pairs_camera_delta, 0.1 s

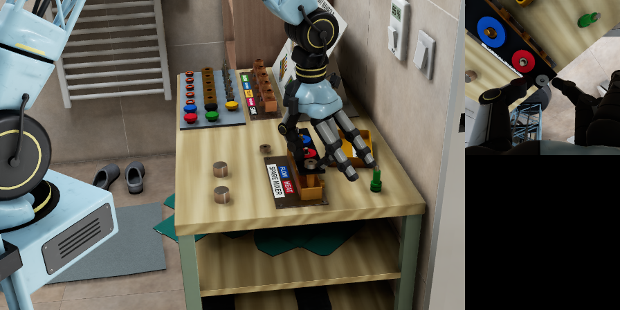R 165 1 1272, 6 88 48, 73 29 -62, 36, tips 0 -31 175, 30 125 157, 0 29 178, -30 122 159. Camera 724, -6 -88 -47

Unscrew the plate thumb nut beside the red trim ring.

position x=+0 y=+2 z=+1 rotation rx=-0.1 ry=-0.1 rz=-0.2 grip=-1 thumb thumb_x=+0 thumb_y=-1 thumb_z=+0 index index_x=+0 index_y=+0 index_z=+0 middle middle_x=+0 middle_y=+0 middle_z=+0 ring ring_x=+0 ring_y=+3 ring_z=-2
